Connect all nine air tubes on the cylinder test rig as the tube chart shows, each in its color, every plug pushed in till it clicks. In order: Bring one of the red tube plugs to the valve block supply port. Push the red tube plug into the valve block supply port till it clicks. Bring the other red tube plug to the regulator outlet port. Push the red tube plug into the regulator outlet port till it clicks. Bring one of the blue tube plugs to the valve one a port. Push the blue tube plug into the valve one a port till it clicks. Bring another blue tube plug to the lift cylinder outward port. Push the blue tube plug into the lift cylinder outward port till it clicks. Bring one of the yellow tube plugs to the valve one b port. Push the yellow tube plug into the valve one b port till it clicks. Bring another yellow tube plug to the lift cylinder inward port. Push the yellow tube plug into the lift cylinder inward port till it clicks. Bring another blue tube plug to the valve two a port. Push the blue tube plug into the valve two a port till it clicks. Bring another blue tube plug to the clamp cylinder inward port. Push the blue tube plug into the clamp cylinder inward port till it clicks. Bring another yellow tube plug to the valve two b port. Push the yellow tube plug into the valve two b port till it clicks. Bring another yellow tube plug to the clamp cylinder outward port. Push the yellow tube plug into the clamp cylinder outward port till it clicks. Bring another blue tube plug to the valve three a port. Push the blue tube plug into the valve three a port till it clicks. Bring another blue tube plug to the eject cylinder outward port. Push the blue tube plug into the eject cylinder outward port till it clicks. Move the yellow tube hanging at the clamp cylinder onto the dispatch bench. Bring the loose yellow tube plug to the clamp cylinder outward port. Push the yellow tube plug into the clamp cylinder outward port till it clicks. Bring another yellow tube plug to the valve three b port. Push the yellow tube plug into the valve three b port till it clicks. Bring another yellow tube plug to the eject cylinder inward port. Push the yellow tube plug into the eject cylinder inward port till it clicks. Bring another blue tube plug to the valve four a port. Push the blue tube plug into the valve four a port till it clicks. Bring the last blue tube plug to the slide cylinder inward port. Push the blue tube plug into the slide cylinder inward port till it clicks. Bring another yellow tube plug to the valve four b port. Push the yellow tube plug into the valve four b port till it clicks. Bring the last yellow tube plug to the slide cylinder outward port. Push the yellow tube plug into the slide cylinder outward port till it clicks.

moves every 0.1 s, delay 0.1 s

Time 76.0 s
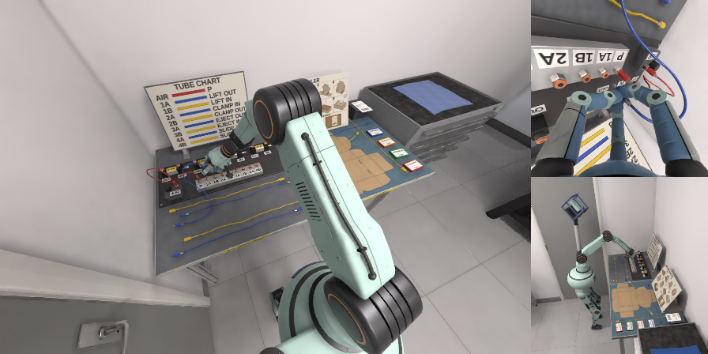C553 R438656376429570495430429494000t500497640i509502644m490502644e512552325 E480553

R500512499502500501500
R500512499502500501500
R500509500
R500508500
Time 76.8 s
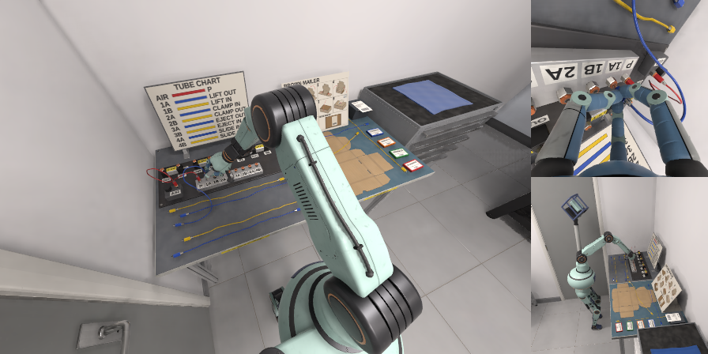C553 R438663376428570497431428493000t500497640i509502644m490502644e510556327 E480553

R500505500
hold
hold
hold
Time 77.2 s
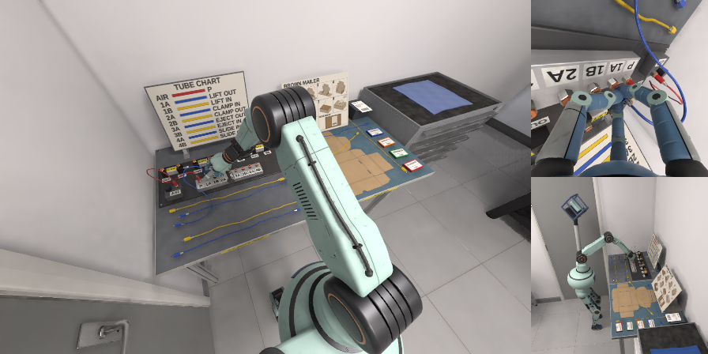C553 R438664376428569497431428492000t500497640i509502644m490502644e510557327 E480553

R501502500
R502500500
hold
hold
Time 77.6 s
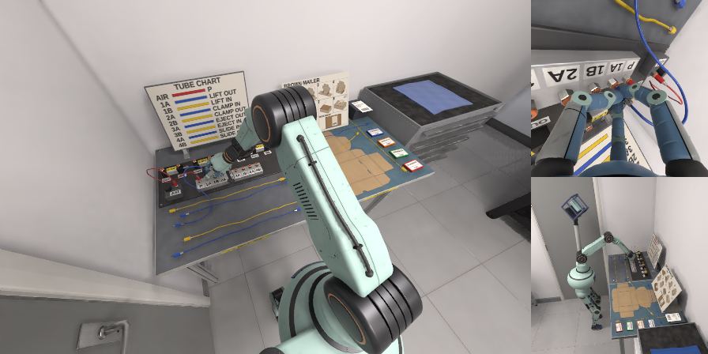C553 R439664376428570497431428493000t500497640i510502644m490502644e511556327 E480553

hold
R499500500
R497500500
R497500500
hold
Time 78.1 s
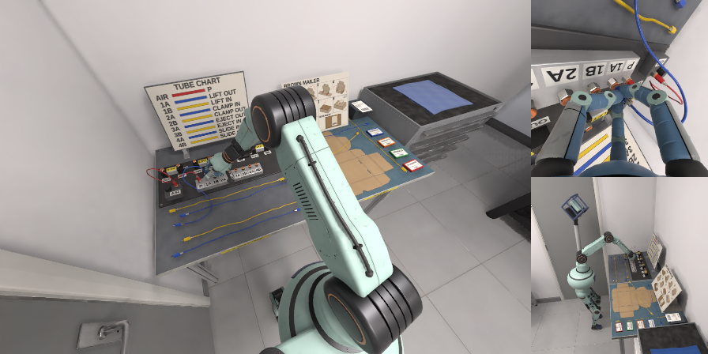C553 R438664376428570496431428493000t500497640i510502644m490502644e510556327 E480553

R498500500
hold
hold
hold
